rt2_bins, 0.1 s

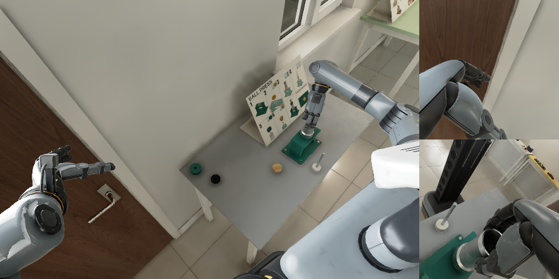R 481 -453 222, 0 0 -100, -49 87 0, 43, tips 16 17 124, 26 76 125, 6 77 125, -13 40 67. L 494 345 681, 41 -62 -66, -81 -59 5, 96, tips 17 13 122, 29 -106 123, 6 -107 125, -18 -107 121. Camera 109 230 1102, 52 -24 -82, -55 -83 -10

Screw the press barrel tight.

0 128 128 128 128 128 111 182 129 131 127 128 128 128 128 128 127 128 128 128 128 128 128 128 128 128 0 128 128 128 128 128 128 128 128 128 128 128 128
